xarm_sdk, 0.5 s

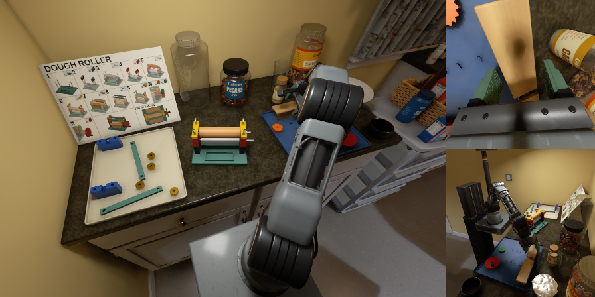R 552 -362 73, 39 1 -92, 92 2 39, 66. Base. Camera 12 142 602, 59 -20 -78, -32 -95 0
arm.set_servo_cartesian([552.3, -361.9, 72.8, 157.1, 0.1, 91.4])
arm.set_gripper_position(599)
base.move(0.0, 0.0, 0.0)

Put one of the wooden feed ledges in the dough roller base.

arm.set_servo_cartesian([558.5, -362.1, 58.7, 157.0, 0.1, 91.4])
base.move(0.1, 0.0, 0.0)
